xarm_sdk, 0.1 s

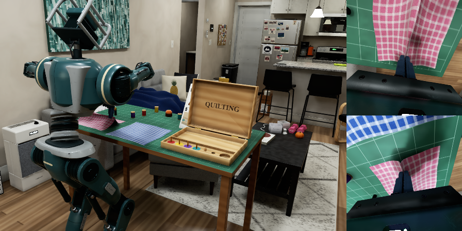R 396 162 61, 1 14 -99, -100 3 0, 2. L 402 376 62, 1 -15 -99, -100 3 -1, 2. Base. Camera -849 -1033 594, 82 49 -29, 52 -86 3
right.set_servo_cartesian([396.5, 161.7, 60.7, -179.9, 8.1, -91.6])
right.set_gripper_position(14)
left.set_servo_cartesian([402.4, 376.3, 61.8, -179.3, -8.5, -91.9])
left.set_gripper_position(14)
base.move(0.0, 0.0, 0.0)

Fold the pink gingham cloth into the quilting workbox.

right.set_servo_cartesian([398.8, 157.9, 115.7, -180.2, 7.9, -91.6])
right.set_gripper_position(0)
left.set_servo_cartesian([404.7, 373.5, 115.8, -179.5, -8.5, -91.9])
left.set_gripper_position(5)
base.move(0.1, 0.1, 0.0)
